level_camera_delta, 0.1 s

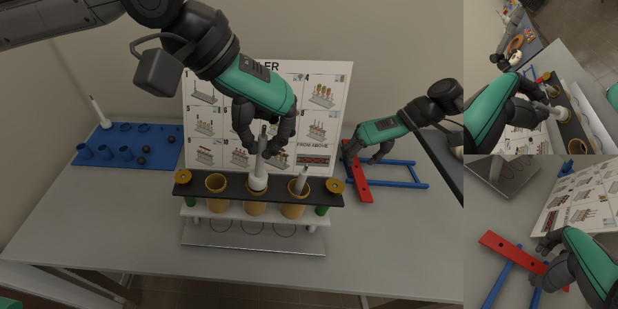R 341 471 392, 0 100 -1, -100 0 10, 39, tips 15 20 124, 23 74 125, 7 73 126, -10 40 66, -21 40 59. L 38 243 230, 1 100 2, -100 1 3, 4, tips 15 -37 124, 24 -56 125, 6 -58 126, -10 -43 56, -22 -42 51. Base. Head 11 43. Camera 1321, -1 75 67, 100 2 0

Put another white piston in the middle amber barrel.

R500500500500500500499t500500500i500500500m500500500r500500500l500500500 L499508500501500500496t499488496i499504498m500508496r500500500l501501501 B500500500
